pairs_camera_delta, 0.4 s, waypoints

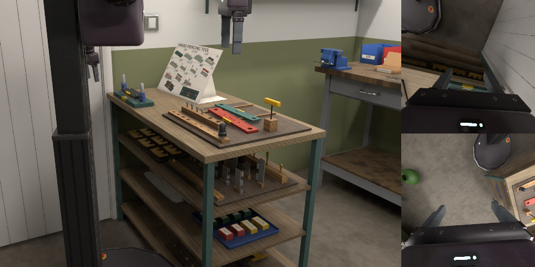R 75 -218 1013, -1 95 33, -16 -32 93, 110. L -517 -267 1946, 7 90 42, -67 -27 69, 75. Base. Camera 1361, 1 -95 -33

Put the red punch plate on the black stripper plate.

R: position x=+1 y=+0 z=+1 rotation rx=+0.0 ry=+0.0 rz=+0.1 | L: position x=+137 y=+34 z=-48 rotation rx=+0.2 ry=+19.0 rz=+9.4 grip=+2 | base forward=+0 left=+0 turn_left=+0.0
